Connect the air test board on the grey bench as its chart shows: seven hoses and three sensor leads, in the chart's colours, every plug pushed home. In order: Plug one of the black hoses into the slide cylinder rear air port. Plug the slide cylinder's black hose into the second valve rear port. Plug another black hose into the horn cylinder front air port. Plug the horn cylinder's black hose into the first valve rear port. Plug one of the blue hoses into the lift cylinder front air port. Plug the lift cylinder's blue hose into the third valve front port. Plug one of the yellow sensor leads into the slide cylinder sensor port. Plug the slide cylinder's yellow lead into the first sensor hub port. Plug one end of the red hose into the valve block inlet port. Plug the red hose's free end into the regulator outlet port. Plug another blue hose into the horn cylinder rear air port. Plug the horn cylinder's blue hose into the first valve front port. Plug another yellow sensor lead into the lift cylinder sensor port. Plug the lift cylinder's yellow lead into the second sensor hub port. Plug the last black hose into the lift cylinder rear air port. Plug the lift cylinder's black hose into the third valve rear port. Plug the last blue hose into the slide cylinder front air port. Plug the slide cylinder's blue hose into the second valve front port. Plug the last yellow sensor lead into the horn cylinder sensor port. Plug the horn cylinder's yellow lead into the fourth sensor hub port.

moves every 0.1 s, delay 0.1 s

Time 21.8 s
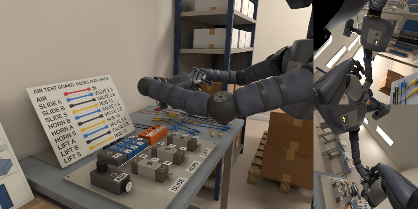C515 R547551517464554424533431435000t517537605i519557607m507545563r490542556l478542551e628549590 L541550490559552562425564517013t518473606i517433607m506457574r491460566l479461560e549545414

R505501496489491510500t503517491r500501500e492534478 L508500537
R505500496489491511500e490533475 L507499529
R505500496489491511500e489533472 L504500518
R505500495489491510500e487530470 L502500507
R504500495489490510500e485527468 L500499501500500500500
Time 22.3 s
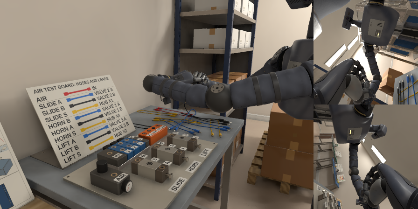C515 R550551515470529409557429458000t518537605i519557607m507545563r490543556l478542551e623568578 L545550506559552562425564517013t518473606i517433607m506457574r491460566l479461560e551542429

R504500495489490511500e485519472
R504500495490491509500 L500500500
R503499496491493508500
R502500498494495506500
R501500499
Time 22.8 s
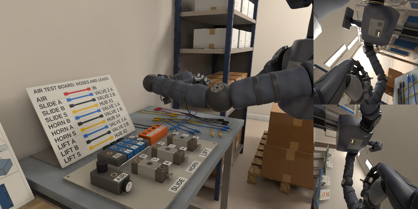C515 R553550512481506402574435482000t518537605i519557607m507545563r490543556l478542551e616577565 L545550506559552562425564517013t518473606i517433607m506457574r491460566l479461560e551541429

hold
Ri504481486
hold
hold
hold
